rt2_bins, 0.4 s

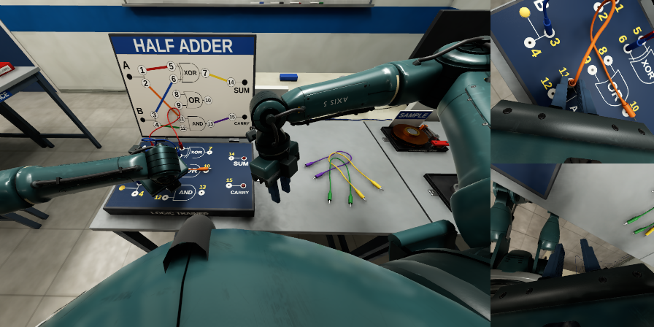R 303 -155 155, -28 -17 -94, 53 -85 -1, 30. L 461 148 71, 41 26 -87, 55 -83 1, 17. Base. Head -13 50. Camera 104 -18 534, 63 -15 -77, -23 -97 0

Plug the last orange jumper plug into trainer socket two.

0 128 128 128 128 128 128 186 126 128 128 128 128 128 186 128 128 128 128 128
